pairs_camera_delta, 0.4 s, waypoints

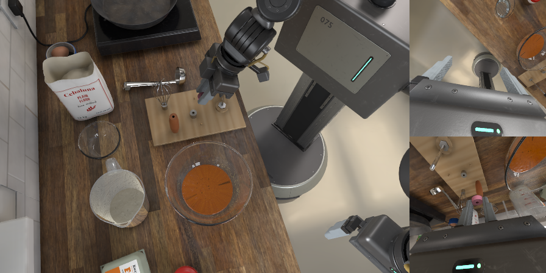R -5 -102 720, -43 43 79, 12 90 -42, 23. L 255 201 479, -4 41 91, -70 -67 27, 110. Base. Camera 800, 4 -41 -91

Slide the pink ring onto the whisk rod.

R: position x=+36 y=-64 z=+15 rotation rx=-0.2 ry=+13.1 rz=+25.6 grip=-23 | L: position x=+0 y=-1 z=+0 | base forward=+0 left=+0 turn_left=+0.0
